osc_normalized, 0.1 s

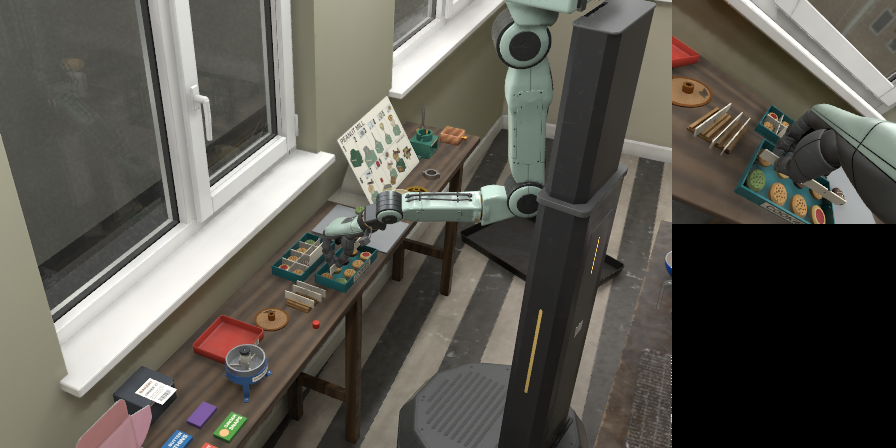R 452 189 71, 11 1 -99, 99 10 11, 0, tips 20 49 148, 31 65 150, 10 65 149, -13 52 67. Camera -584 1530 1321, 51 -66 -55, -79 -61 -1

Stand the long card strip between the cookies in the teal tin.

[0.004, -0.003, -0.013, 0.019, -0.002, 0.014, 1.00, 0.000, 0.000, 0.000, 0.000, 0.000, 0.000, 0.000, 0.000, 0.000, 0.000, 0.000, 0.000]
